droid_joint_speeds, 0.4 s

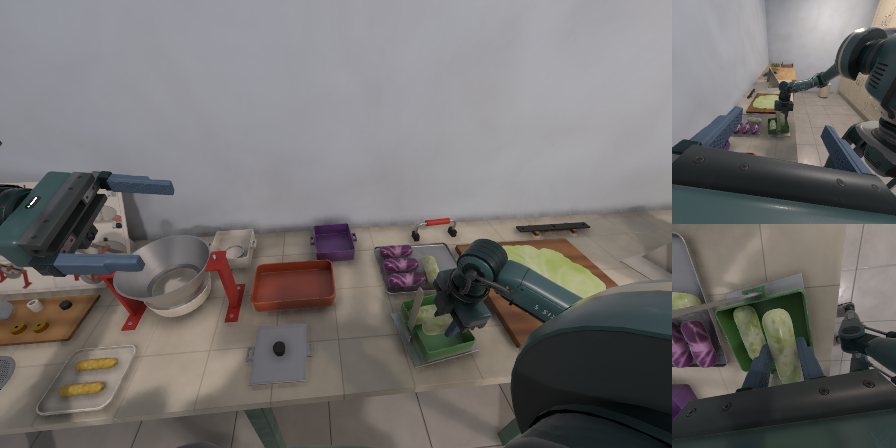R joints -20 53 7 120 -130 90 121, 313 -396 86, 9 -2 -100, -98 19 -9, 34. L joints 51 28 -27 88 -56 87 -69, 451 60 418, -30 -94 -15, -92 33 -22, 110. Torso joints 445. Base. Head -25 38. Camera 107 -37 626, 71 -33 -62, -42 -91 0

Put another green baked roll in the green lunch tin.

[-0.03, 0.00, 0.02, 0.01, 0.00, -0.01, 0.00, 0.69, 0.00, 0.00, 0.00, 0.00, 0.00, 0.00, 0.00, 0.00, 0.000, 0.000, 0.000, 0.000, 0.00, 0.00]
